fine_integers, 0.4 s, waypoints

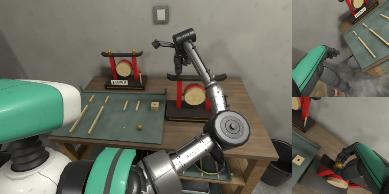R 636 -336 1025, 1 1 -100, 100 -1 1, 14, tips 15 31 124, 24 60 125, 6 61 125, -10 43 56, -22 42 51. L 379 302 1032, 0 0 -100, -100 0 0, 96, tips 15 12 123, 21 -106 124, 4 -106 125, -12 -107 122, -28 -104 102. Base. Camera -79 -332 1436, 78 17 -61, 15 -98 -9
63630,-33592,102472,22350,22046,175,1430,1499,3134,12429,2415,6049,12541,632,6079,12495,-972,4323,5560,-2196,4175,5084,37888,30234,103193,22218,-22204,-5,9600,1510,1203,12307,2107,-10568,12423,401,-10622,12529,-1250,-10690,12154,-2810,-10440,10220,0,0,0

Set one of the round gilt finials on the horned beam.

63705,-33602,102587,22348,22048,182,1219,1503,3030,12433,2415,6147,12540,632,6177,12495,-982,4279,5569,-2161,4167,5108,37883,30240,103193,22219,-22206,-2,9600,1510,1203,12307,2107,-10567,12423,402,-10621,12529,-1249,-10690,12154,-2810,-10440,10220,0,3,0
